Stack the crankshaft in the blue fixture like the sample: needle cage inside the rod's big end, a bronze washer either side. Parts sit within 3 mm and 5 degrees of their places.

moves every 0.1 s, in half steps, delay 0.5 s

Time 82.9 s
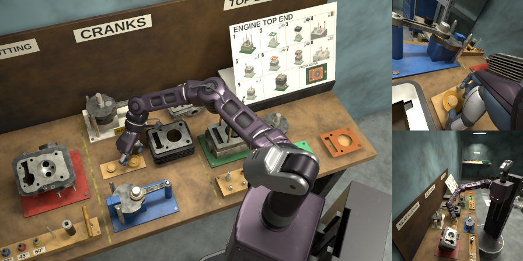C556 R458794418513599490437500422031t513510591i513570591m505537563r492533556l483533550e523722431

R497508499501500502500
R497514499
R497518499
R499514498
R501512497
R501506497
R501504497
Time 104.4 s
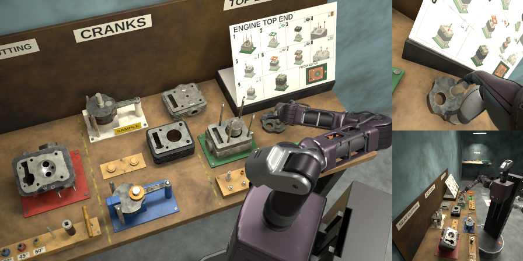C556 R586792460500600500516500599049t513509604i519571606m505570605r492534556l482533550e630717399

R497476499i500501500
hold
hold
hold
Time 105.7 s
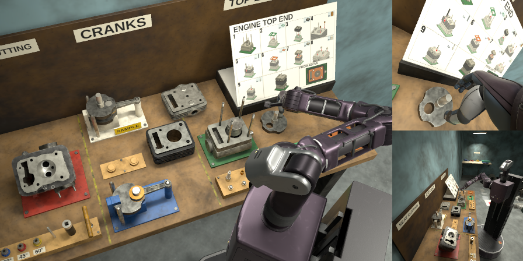C556 R586777462500600500516500599048t513509604i520570606m505570605r492534556l482533550e631708399

hold
hold
hold
hold
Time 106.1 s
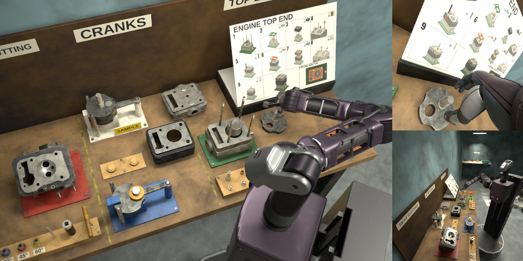C556 R585780463500600500516500599048t513509604i520570606m505570605r492534556l482533550e630709400

R497506497e500506500
R496514495498498501500e498514501
R497530497
R497544499
R497554499
R497554499
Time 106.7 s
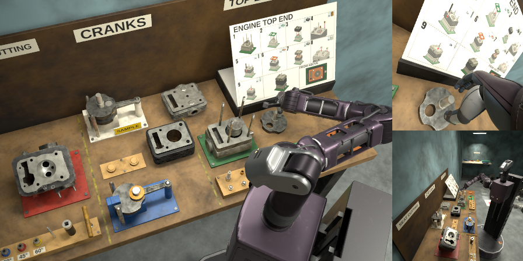C556 R585781463500600500516500599048t513509604i520570606m505570605r492534556l482533550e630710400

R497538499
R497522499
hold
R497504499
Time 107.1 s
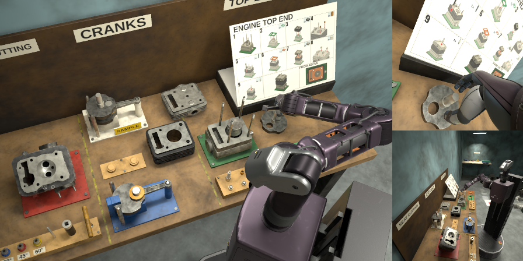C556 R585787463500600499515501599048t513509604i520570606m505570605r492534556l482533550e629714401

hold
hold
hold
hold
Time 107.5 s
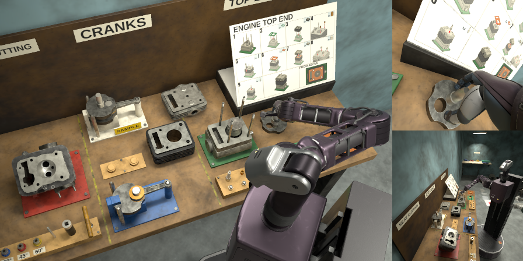C556 R585794463500600499515501599048t513509604i520570606m505570605r492534556l482533550e628717402

hold
Rt502515501i498488500m498487500
Rt503526500i499491502m497489502
Rt505535491i499481496m499482494
Rt506540479i500481495m501483493
Rt506538474i500481495m501483492
Rt505537473i499482494m501484491
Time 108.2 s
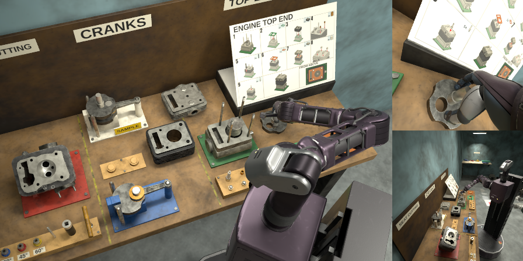C556 R585794463500600499515501599048t513509604i520569606m505570605r492534556l482533550e628717402

Rt503537472i498482495m501484492
Rt501535473i497480494
Rt499532475i495477494m502489495
Rt500529478i494473493m502500500
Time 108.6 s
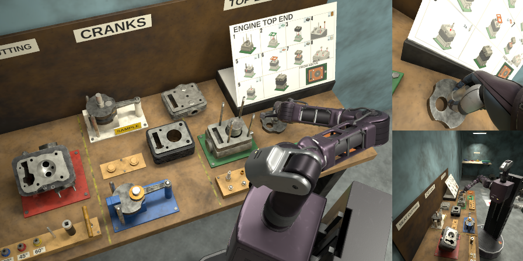C556 R585795463500600499515501599016t517530603i520560606m503557604r492534556l482533550e628717402

hold
hold
Rt500515491i496485498
Rt500499500i499500500m500499500
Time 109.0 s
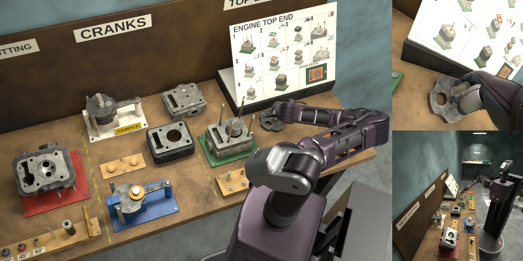C556 R585795463500600500515500599007t519537600i525567606m503546599r492534556l482533550e628717402

Rt500498500i499502500m500501500
Rt500496500i499504499m499503500
Rt499485503i498507499m500512502
Rt496474504i496510499m500523504
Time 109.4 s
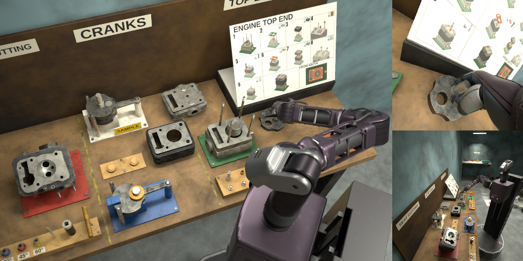C556 R585794463500600500515500599007t518538600i526567606m504548600r492534556l482533550e628717402

Rt496478504i496503500m501526504
Rt496487502i496495500m501519502
Rt498495500m501502501
Ri499495500m501495501
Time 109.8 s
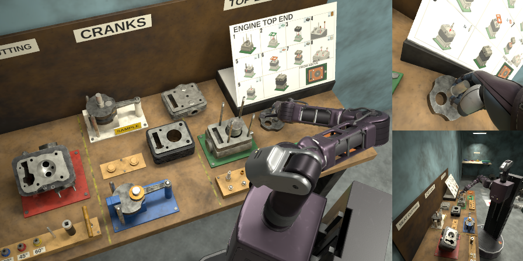C556 R585794463499600500515500599012t518535600i526571606m504549600r492534556l482533550e628717402

Rt499499500
Rt499499500m500497500
hold
hold
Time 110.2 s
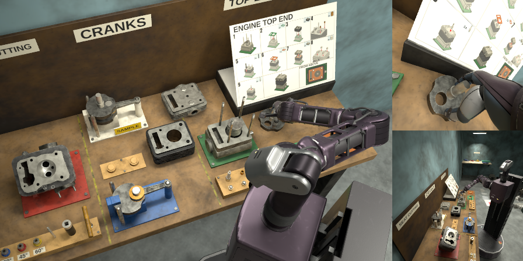C556 R585794463500600499515501599052t514511605i521575606m505576605r492534556l482533550e628717402

R497486499
R497472499
R497462499
R497462499
R497464499
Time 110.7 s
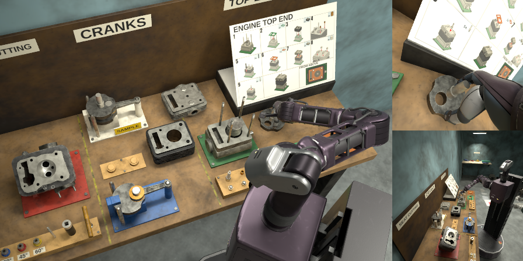C556 R585794463500600499515501599049t513509604i520571606m505570605r492534556l482533550e628717402

R499464498
R499464498
R497466499
R497476499
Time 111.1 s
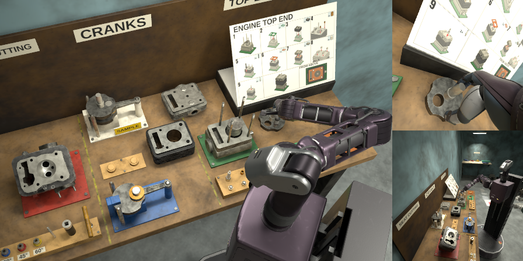C556 R585789463500600500515501599049t513509604i520571606m505570605r492534556l482533550e629714402

hold
hold
hold
R494486506
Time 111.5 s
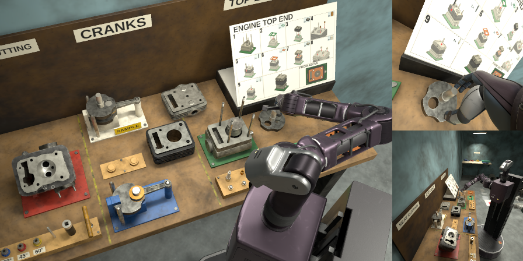C556 R585783463500600499515501599049t513509604i520571606m505570605r492534556l482533550e630710400

R490476514
R489482517
R489500512502502499500e495508510
R494512506e494516508
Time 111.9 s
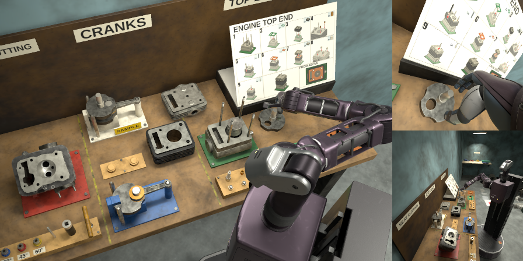C556 R585780463500600499515501599049t513509604i520571606m505570605r492534556l482533550e630709400

R496516501e496516506
R497512499
R497508499
hold
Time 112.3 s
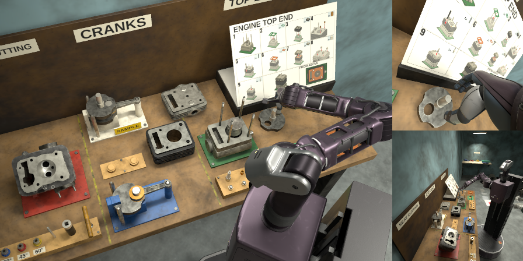C556 R584778465500600499515501599049t513509604i520571606m505570605r492534556l482533550e630708401

hold
hold
hold
hold
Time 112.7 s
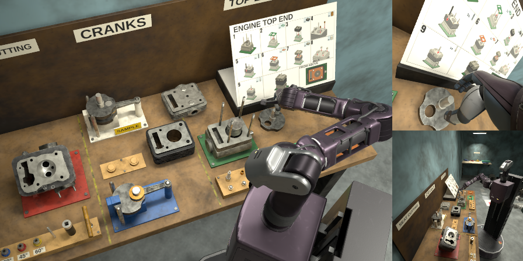C556 R584780466500600500516500599049t513509604i520571606m505570605r492534556l482533550e629710402

R497502497
R496510495499498498500
R496528495
R497546497
R497556499
R497556499
R497542499
R497524499
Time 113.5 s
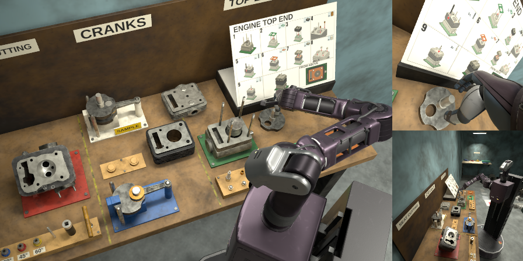C556 R584782465500600500515500599049t513509604i520571606m505570605r492534556l482533550e629711403

hold
R499502498
hold
hold
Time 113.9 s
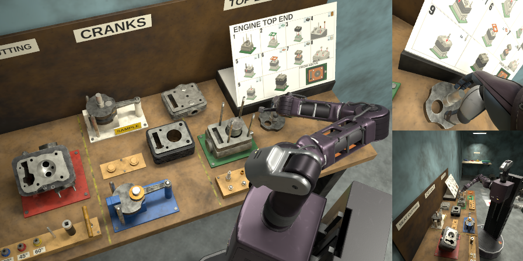C556 R583792465500600500515500599049t513509604i520571606m505570605r492534556l482533550e627716405

R497500499
hold
hold
hold
Rt502513500i497488500m498488500
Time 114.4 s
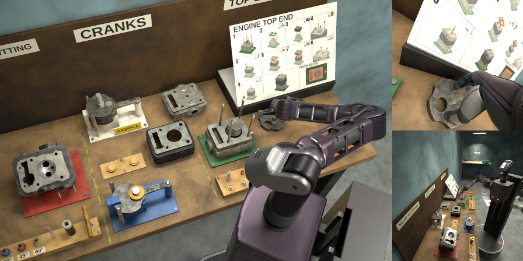C556 R584794465500600500515500599049t513509604i520571606m505570605r492534556l482533550e627716406

Rt503526500i499492502m497490502
Rt504534493i499481497m499482495
Rt506540480i500481495m501483493
Rt507538474i500481495m501483492
Rt506537474i499482495m501484492
Rt504536473
Rt501535473
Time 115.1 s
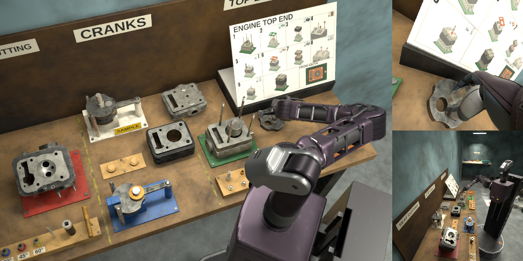C556 R583794465500600500515500599030t514520605i518563606m503562606r492534556l482533550e627716406

Ri496478494m501488494
Rt499531476i495475494m501494498
hold
hold
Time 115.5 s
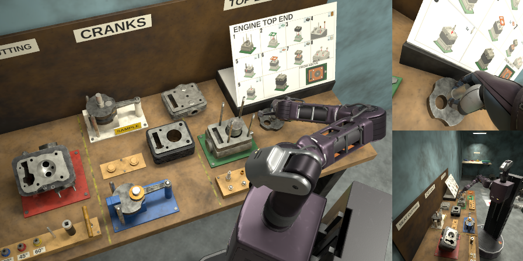C556 R584795465500600500515500599013t520533602i523563607m503554603r492534556l482533550e627717406

hold
Rt500516490i497486498m500498499
Rt501500500i500499500m500499500
Rt501498500i500502500m500502500
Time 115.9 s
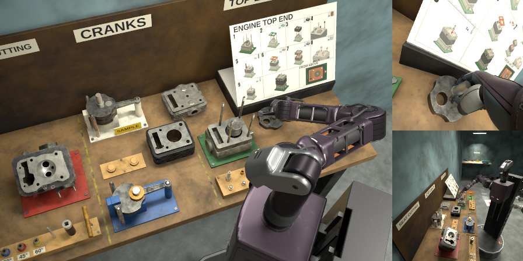C556 R584795465500600500515500599007t518537600i525567607m504548600r492534556l482533550e627717405

Rt500497500i500504499m500504500
Rt499485502i498508499m500513502
Rt496473503i496510498m500524503
Rt496477503i496503499m502526503
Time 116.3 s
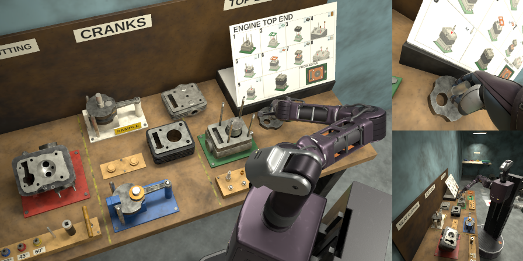C556 R584794465500600500515500599008t517537600i525567607m503549601r492534556l482533550e627717405

Rt497487502i497496500m503518502
Ri498494501m502501501
Rt499499500i499495500m501494500
Rm500493500
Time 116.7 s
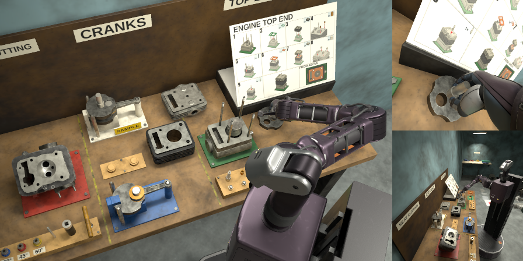C556 R584794465500600500515500599025t517527602i524574606m503556602r492534556l482533550e627716406

hold
hold
hold
R496500506500502500500
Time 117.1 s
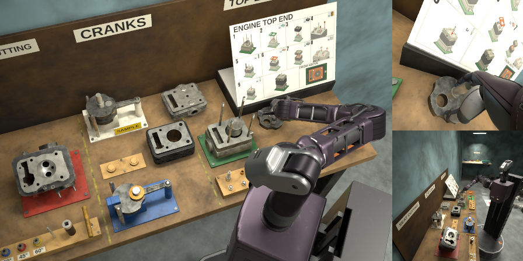C556 R583794465500600500515500599052t513509605i520572606m506575605r492534556l482533550e627716406

R494498513
R494498513
hold
R496500501
hold
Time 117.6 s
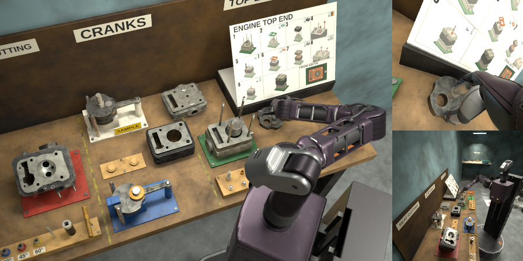C556 R583794465500600500515500599049t513509604i520570605m506570605r492534556l482533550e626716406

hold
hold
hold
Rt501513500i498488500m498488500
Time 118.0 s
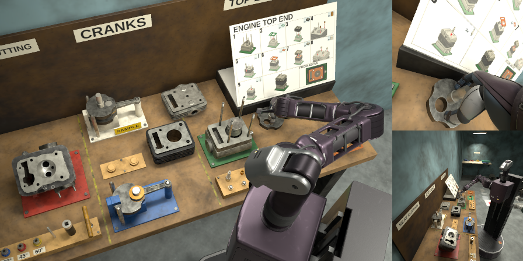C556 R583794467500600500516500599049t513509604i520570605m506570605r492534556l482533550e626716407

Rt502525500i499492502m497490502
Rt504534493i499482496m499482494
Rt507540481i500482495m500483493
Rt507538475i500482495m501483492
Rt506537473i499482494m501484491
Rt504537473
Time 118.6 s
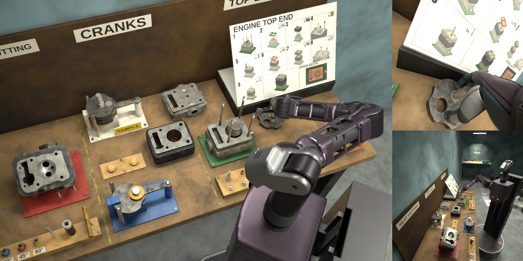C556 R583794467500600500516500599037t513515605i519564605m504564605r492534556l482533550e625716407

Ri497482494
Rm501485493
hold
hold
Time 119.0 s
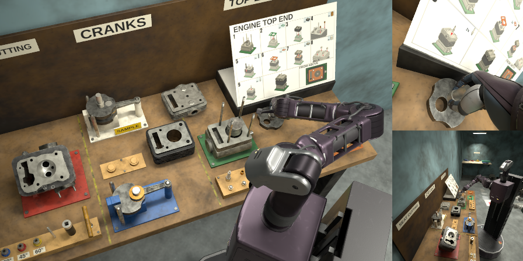C556 R583795467500600500516500599015t516530603i522560606m503556603r492534556l482533550e626716407

R493494504
hold
R493490504
R493488504
R493484504
R492480503
R492478503
R492480503
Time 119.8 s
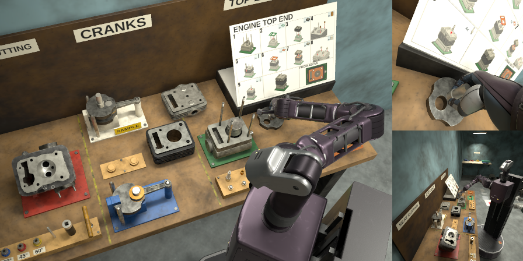C556 R583795467501600500516500599014t517531603i523561605m503555603r492534556l482533550e626717407

R492484503
R492486503
hold
hold
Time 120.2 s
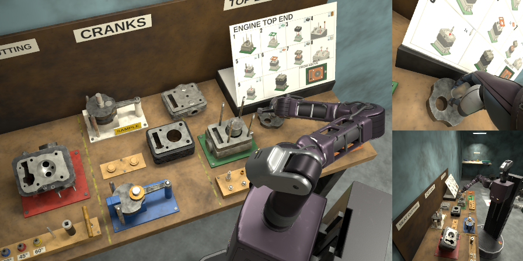C556 R584793467501600499516500599014t517532602i524561605m504555603r492534556l482533550e626716407

hold
hold
hold
R494488502
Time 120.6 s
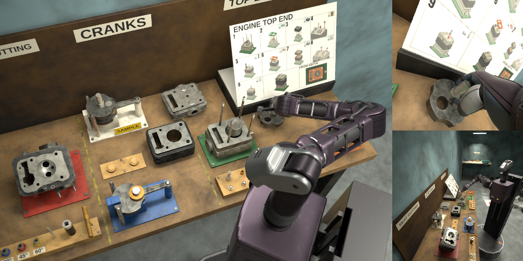C556 R583792467501600499516501599013t517533601i524562605m504556603r492534556l482533550e626715407

R496486499
R497484497
R498484494
R497484492
R499484490
R499484490
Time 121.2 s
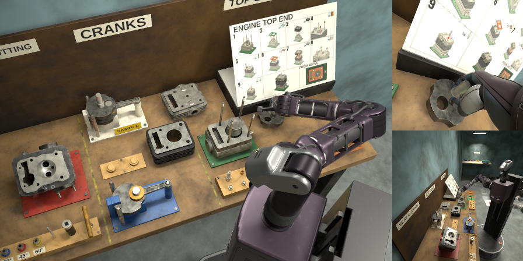C556 R583791467501600499516501599013t517534601i524563606m504556603r492534556l482533550e626715407

R499480492
R498466494e507492489
R494454496501498502500
R487436494503490501500
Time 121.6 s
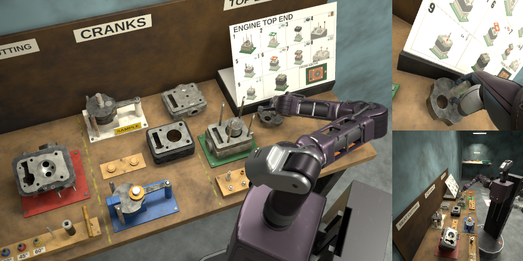C556 R583790466500600499516501599012t517535601i525564606m504556603r492534556l482533550e627714406

R477422489503480501500
R468406488504472501500
R463398485503470501500m501491495e510452480
R463396483502468499500i493475493m500495497
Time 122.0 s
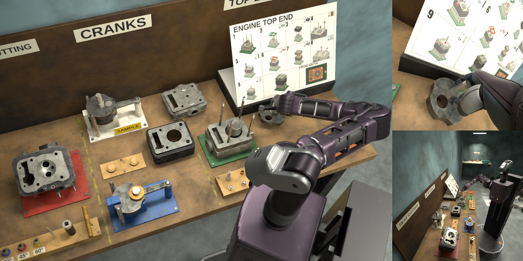C556 R583787465500600499516501599012t517535601i525564606m504556603r492534556l482533550e628713404

R464398483502470499500t504515481i496486495m500496497
R465410485502468499500t504512484i497491497
R463410485503468501500
R461408484503468501500e501464485
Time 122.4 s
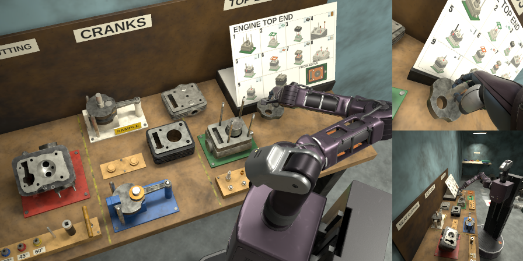C556 R579773464500600501503499600000t515547595i526566606m504543597r492534556l482533550e630706401

R460406482503468501500e497472491
R455418480501464502500
R450430479501460502500
R447450476501458502500
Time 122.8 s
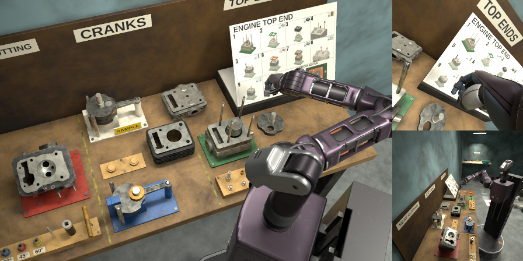C556 R573754461500600502482498598000t516560584i522551602m505540595r492534556l482533550e631697398

R447462476503456501500
R447476474503456503500
R447482474503456503500
R444488473501458504500
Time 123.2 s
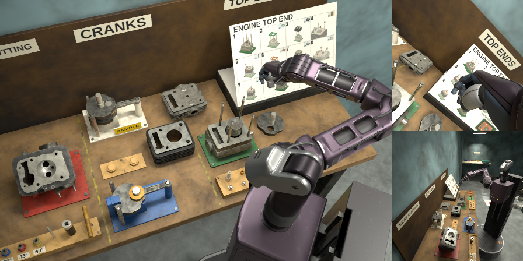C556 R565737457498600503461496592000t516560583i522551602m505540594r492534556l482533550e631691395

R444490473501458502500
R443494471501458502500
R443496469501456504500e481526538
R442498467501456504500
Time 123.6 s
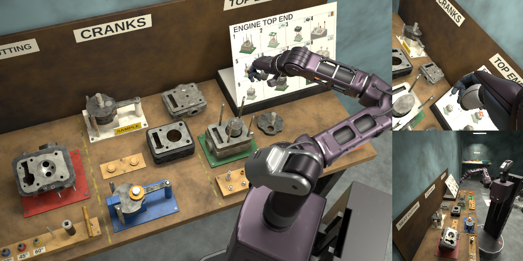C556 R556730453496600504437494577000t516560583i522551602m505540594r492534556l482533550e629689397

R442500467501458504500
R440502466499458503500
R439504464499458503500
R436508463499456503500
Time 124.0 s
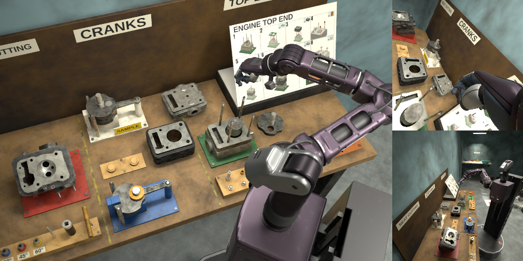C556 R545729448494600503418493557000t516561583i522551602m505540594r492534556l482533550e627691403

R438510460501456504500
R435512459501458504500
R434514457499458504500
R431518454499458503500
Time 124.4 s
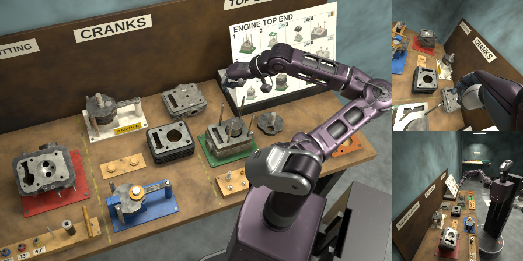C556 R535729442491600502405491531000t516561583i522551602m505540594r492534556l482533550e623696410

R431522452499456503500
R427524449499458503500
R426526445499458503500
R422528440499458503500
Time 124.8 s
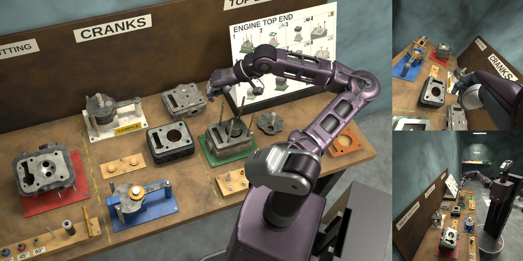C556 R523731434489599499401489504000t516561583i522551602m505540594r492534556l482533550e616698419

R422528438499458503500
R421528436499462503500
R421528432499464503500
R421528432499466503500
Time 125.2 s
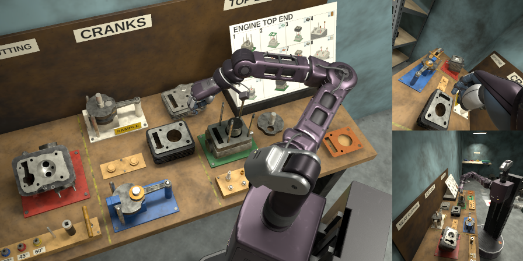C556 R510735425488599495404487476000t516561583i522551602m505540594r492534556l482533550e604701429

R423530429499468503500
R425530431499474503500e398526510
R428528427499476503500e399524503
R430526427499480503500e404520497
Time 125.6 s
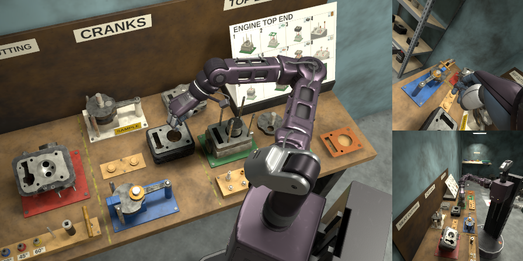C556 R495740414489599491414486452000t516561583i522551602m505540594r492534556l482533550e587706438

R430528425499482503500
R430528425498486501500
R434528425500488500500
R443532433500492500500
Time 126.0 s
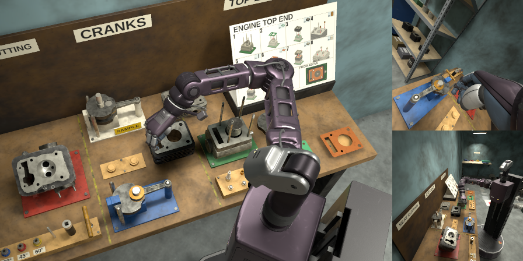C556 R481746401490599488425484436000t516561583i522551602m505540594r492534556l482533550e566712442

R453534444501496502500
R473536465
R490532484
R501522497
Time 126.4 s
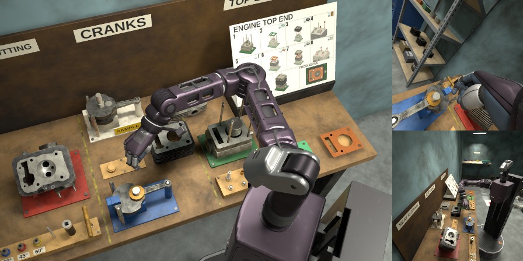C556 R466752386491599485434483427000t516561583i522551602m505540594r492534556l482533550e542718439

R502510499
hold
hold
hold
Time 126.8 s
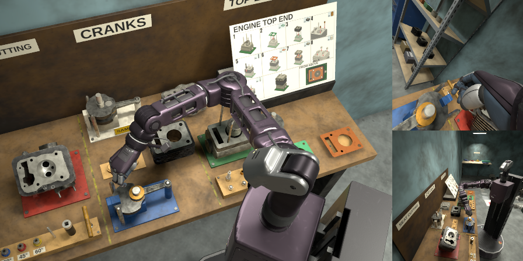C556 R459758378491599485435483426000t516561583i522551602m505540594r492534556l482533550e534721436

hold
hold
hold
hold
R503500497
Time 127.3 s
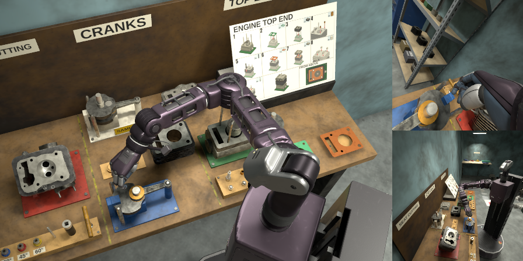C556 R460760378491598485435483426000t516561583i522551602m505540594r492534556l482533550e535723436

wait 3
R523492511t501497504i499506503m501516510
R546484529t495455521i499519503m502528510
R576476550500504500500t494449521i499518502m501525508e588472529
R593472561500508500500t497456513i499512500m500517502
R603468566502512499500t500479502i499504500
R604468568501514497500
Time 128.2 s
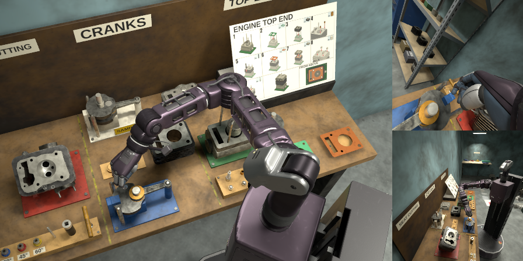C556 R461760379491598485435483426000t516560584i522553603m505542597r492534556l482533550e536723436

R604466568501518497500
R604468568501520497500
R604468568503522497500
R604468568503526497500
